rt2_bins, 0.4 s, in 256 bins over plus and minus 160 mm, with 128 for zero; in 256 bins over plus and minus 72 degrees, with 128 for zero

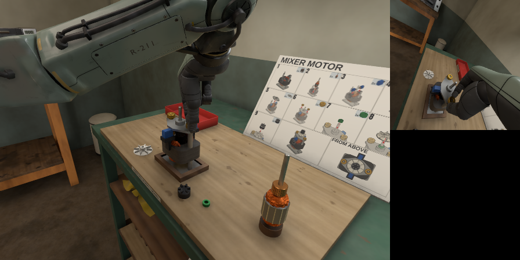R 651 83 158, 0 0 -100, 12 99 0, 8, tips 22 37 149, 21 74 150, 8 54 76, -13 51 67. Camera 524 -346 350, 27 86 -43, 96 -29 2

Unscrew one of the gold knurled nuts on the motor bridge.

0 128 127 128 128 128 67 225 128 124 128 128 131 128 128 128 128 128 128 128
